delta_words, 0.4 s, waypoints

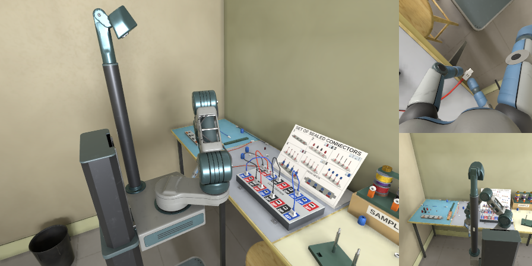R 17 727 1034, 10 99 2, -48 3 88, 20, tips 0 -20 157, 124 0 138, 0 20 157, -124 0 138. Base. Camera 731, -2 40 92, 100 5 0

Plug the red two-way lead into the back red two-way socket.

R right 0 close 8t500504500i500500500m500495500r500500500 B500500500
